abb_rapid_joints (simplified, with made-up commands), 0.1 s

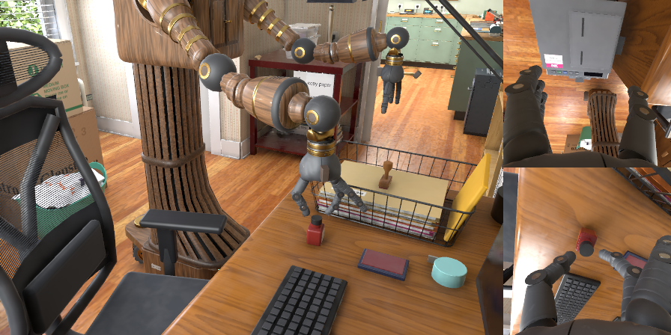R joints 51 22 36 15 -88 -48, 675 -479 90, 2 2 -100, 87 50 3, 35, tips 0 -27 145, 23 101 131, 0 26 147, -23 102 129. L joints 49 0 57 0 -106 90, 698 236 168, 0 0 -100, 0 -100 0, 126, tips 0 76 145, 23 -74 147, 0 -74 147, -23 -74 147. Torso joints 795. Camera 906 -1274 572, -41 81 -42, 89 45 0
T_ROB_R: MoveAbsJ [50.5,22.1,36.3,15.1,-88.0,-47.5], v10, fine, tool0;
T_ROB_R: g_MoveTo 35.1;
T_ROB_R: Set_thumb [0.0,-27.2,145.0];
T_ROB_R: Set_index [23.0,101.0,130.7];
T_ROB_R: Set_middle [0.0,25.6,146.7];
T_ROB_R: Set_ring [-23.0,102.1,129.2];
T_ROB_L: MoveAbsJ [49.2,0.0,57.0,0.0,-106.2,90.0], v10, fine, tool0;
T_ROB_L: g_MoveTo 126.1;
T_ROB_L: Set_thumb [0.0,75.7,144.9];
T_ROB_L: Set_index [23.0,-74.1,146.5];
T_ROB_L: Set_middle [0.0,-74.1,146.5];
T_ROB_L: Set_ring [-23.0,-74.1,146.5];
Set_torso [794.5];

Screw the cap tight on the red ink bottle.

T_ROB_R: MoveAbsJ [50.5,22.1,35.8,15.1,-87.4,-47.7], v20, fine, tool0;
T_ROB_R: g_MoveTo 35.7;
T_ROB_R: Set_thumb [0.0,-27.3,145.0];
T_ROB_R: Set_index [23.0,103.3,128.4];
T_ROB_R: Set_middle [0.0,25.8,146.6];
T_ROB_R: Set_ring [-23.0,102.2,129.1];
